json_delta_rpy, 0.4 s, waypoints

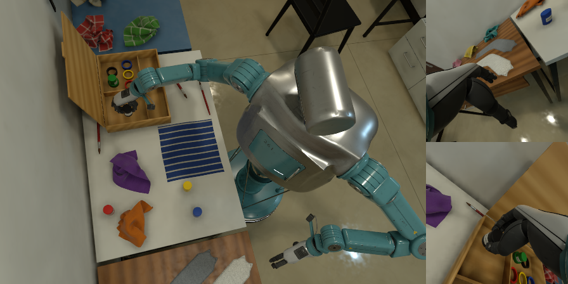R 354 -565 135, 0 0 -100, 75 -66 0, 29, tips 15 23 124, 21 66 125, 4 68 125. L 328 271 93, -1 -1 -100, -97 25 1, 96, tips 15 12 123, 21 -106 124, 4 -106 125. Base. Camera 631 -21 1275, -35 -16 -92, -67 73 12

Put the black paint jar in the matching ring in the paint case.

{"right": {"position": {"x": -64.8, "y": -144.9, "z": -4.9}, "rotation": {"roll": -0.4, "pitch": 0.1, "yaw": -16.4}, "grip": 0.15, "thumb": {"thumb_x": 0.9, "thumb_y": 13.7, "thumb_z": -3.0}, "index": {"index_x": 0.0, "index_y": -6.6, "index_z": -1.8}, "middle": {"middle_x": 0.3, "middle_y": -4.6, "middle_z": -1.4}}}
